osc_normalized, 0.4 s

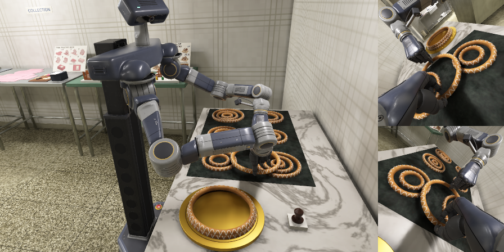R 510 -226 42, 0 0 -100, 3 100 0, 2, tips 15 34 125, 16 58 125, 7 45 64, -10 42 57, -22 41 52. L 516 -40 42, -1 0 -100, 3 100 0, 2, tips 15 -36 125, 16 -59 125, 7 -45 64, -10 -42 57, -22 -41 51. Base. Camera 458 -1044 617, -21 88 -43, 98 20 -5

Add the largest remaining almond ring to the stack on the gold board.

[-0.203, -0.519, 0.105, 0.003, 0.002, -0.022, 1.00, 0.000, 0.000, 0.000, 0.000, 0.000, 0.000, 0.000, 0.000, 0.000, 0.000, 0.000, 0.000, 0.000, 0.000, 0.000, -0.186, -0.527, 0.106, 0.006, -0.002, -0.018, 1.00, 0.000, 0.000, 0.000, 0.000, 0.000, 0.000, 0.000, 0.000, 0.000, 0.000, 0.000, 0.000, 0.000, 0.000, 0.000, 0.000, 0.000, 0.000]
